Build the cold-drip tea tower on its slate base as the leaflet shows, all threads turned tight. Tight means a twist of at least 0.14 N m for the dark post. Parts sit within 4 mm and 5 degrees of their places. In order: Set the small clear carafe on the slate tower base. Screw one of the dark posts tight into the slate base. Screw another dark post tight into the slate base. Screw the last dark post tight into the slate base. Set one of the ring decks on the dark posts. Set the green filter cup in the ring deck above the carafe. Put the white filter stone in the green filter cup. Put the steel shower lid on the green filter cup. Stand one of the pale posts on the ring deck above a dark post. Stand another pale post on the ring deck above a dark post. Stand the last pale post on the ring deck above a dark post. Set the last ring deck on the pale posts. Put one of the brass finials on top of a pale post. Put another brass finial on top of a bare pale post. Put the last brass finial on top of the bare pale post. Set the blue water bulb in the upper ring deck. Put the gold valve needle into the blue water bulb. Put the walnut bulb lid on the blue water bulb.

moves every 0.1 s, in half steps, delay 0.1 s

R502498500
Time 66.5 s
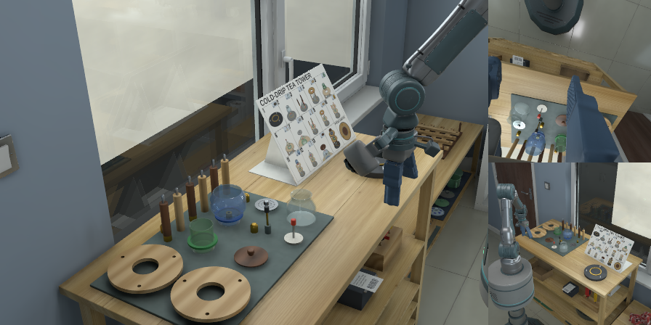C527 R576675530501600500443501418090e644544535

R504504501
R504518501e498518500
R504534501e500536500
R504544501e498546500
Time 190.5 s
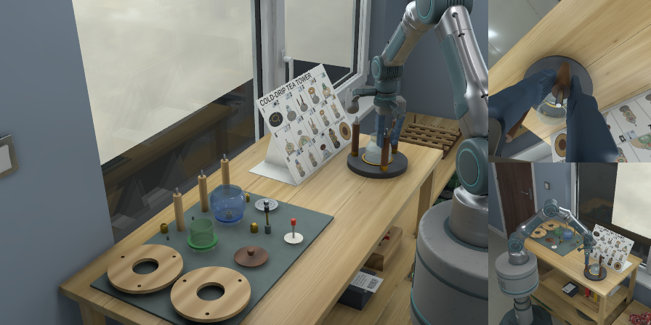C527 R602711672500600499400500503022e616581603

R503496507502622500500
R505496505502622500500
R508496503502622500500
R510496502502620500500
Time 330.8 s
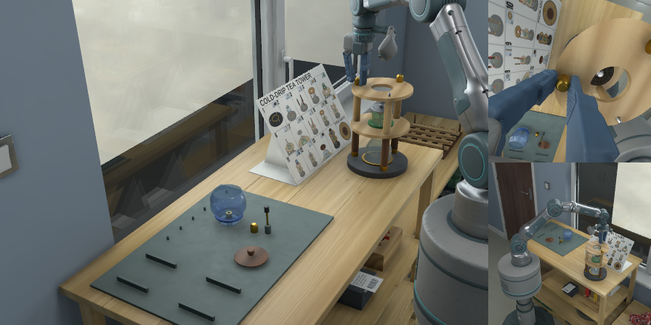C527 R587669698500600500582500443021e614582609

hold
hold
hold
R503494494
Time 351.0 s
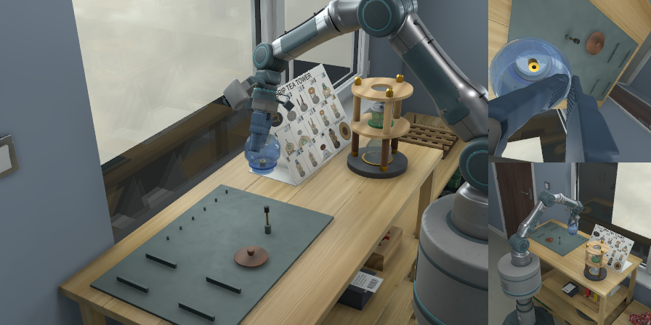C527 R506681620480590462459457420004e585579587

R599440563
R598440565
R598440565
R598440565
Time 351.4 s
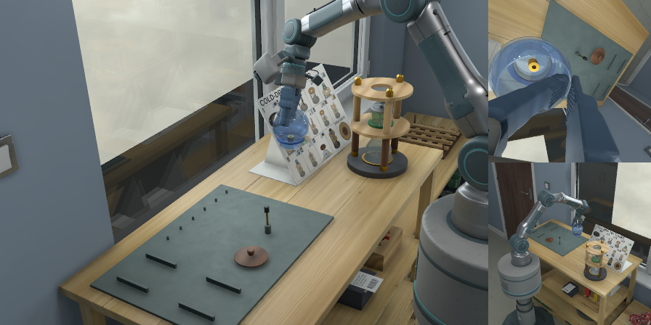C527 R524670632480590462459457420004e594574589

R599440563
R599440563
R599440563
R599440563
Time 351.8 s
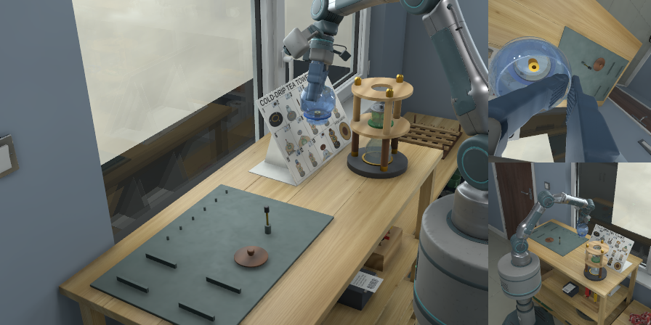C527 R545658646480590462459457420004e605571592

R599440563
R599440563
R599440563
R599440563
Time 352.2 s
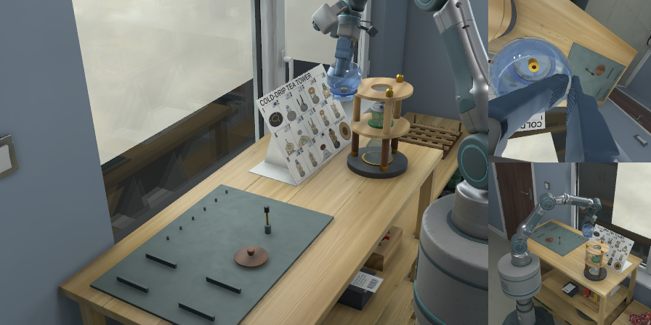C527 R566645660480590462459457420004e613572596

R597442561
R594448559
R588460556
R570498542500500498500
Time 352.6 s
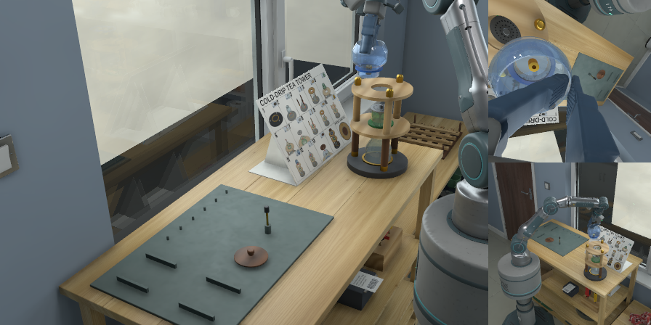C527 R587634674480590462459457420004e620577605

R546534528
R520552512
R508548503
R503528496502500498500
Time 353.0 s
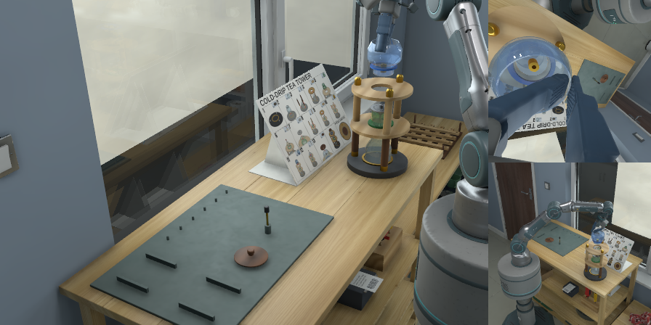C527 R597640681480590461459456420004e624582611

hold
hold
hold
hold
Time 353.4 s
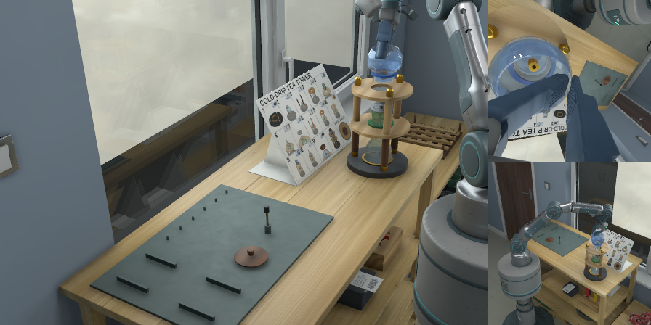C527 R598642681480590462458457420004e624581611

hold
R499496496
R497496493
hold
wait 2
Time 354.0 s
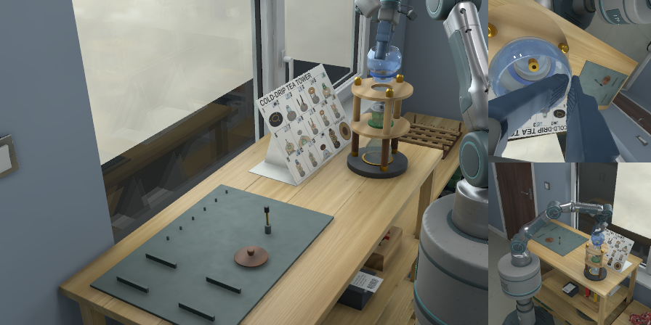C527 R597643680480590462458457420004e624581611

R500510500
R500524502
R500528500
R500524498
